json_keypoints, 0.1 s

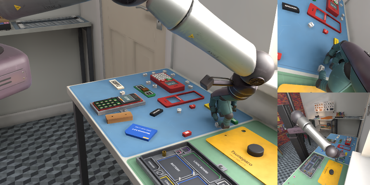R 495 -408 6, 0 0 -100, 71 70 0, 8, tips 18 30 106, 18 64 108, 7 44 74, -10 40 66, -21 39 60. Base. Camera -260 -647 450, 76 51 -41, 56 -83 0
{"arm": {"points": [494.4, -408.4, 125.8, 484.6, -418.2, 5.8, 504.7, -398.3, 5.8], "thumb": [17.7, 30.3, 106.0], "index": [17.9, 63.7, 107.6], "middle": [6.6, 43.5, 74.0], "ring": [-10.3, 40.5, 65.9], "little": [-21.0, 38.9, 59.7]}, "base": [0.0, 0.0, 0.000]}

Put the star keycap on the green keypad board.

{"arm": {"points": [494.4, -408.3, 123.0, 484.5, -418.3, 3.0, 504.7, -398.3, 3.0], "thumb": [17.5, 30.2, 105.2], "index": [18.1, 63.7, 107.5], "middle": [6.6, 43.5, 74.2], "ring": [-10.4, 40.5, 65.9], "little": [-20.6, 38.9, 59.8]}, "base": [-0.2, -0.1, 0.000]}
